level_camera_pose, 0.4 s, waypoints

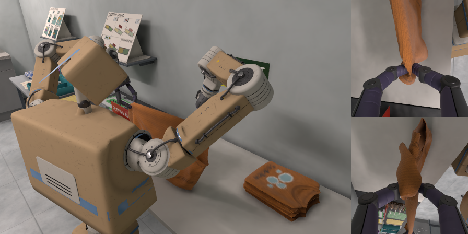R 60 487 935, -27 92 27, -60 5 -80, 3, tips 0 -10 144, 0 9 144. L -224 486 1134, 35 92 -16, -71 15 -69, 1, tips 0 10 144, 0 -7 144. Base. Camera 1579, -2 44 90, 100 5 0
R515622484473592527440505420003t500500500i500500500 L444622534535592484429515431001t500500500i500500500 B500500500

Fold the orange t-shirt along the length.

R524636496478592532439512422000t500523487i500468480 L452636546537593491431521431000t500477487i500531479 B500500501
